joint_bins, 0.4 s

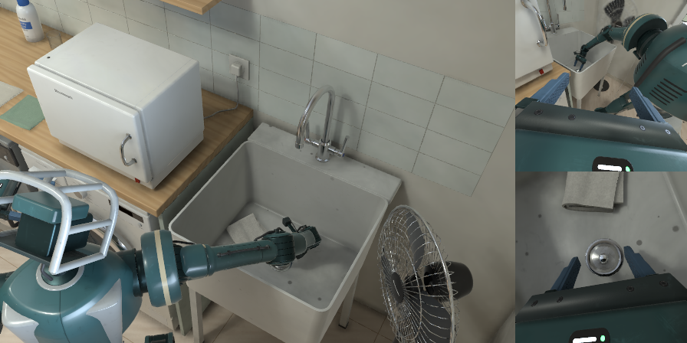R joints 26 75 -76 47 -21 47 -107, 333 -619 60, 40 30 -87, 59 -81 -1, 80. L joints 47 33 -15 121 -59 86 -30, 319 69 547, -27 -91 -32, -95 30 -5, 110. Torso joints 310. Camera -669 -254 1613, 66 -18 -73, -24 -97 2

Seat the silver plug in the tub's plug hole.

131 189 130 219 118 88 183 185 128 128 128 128 128 128 128 255 128
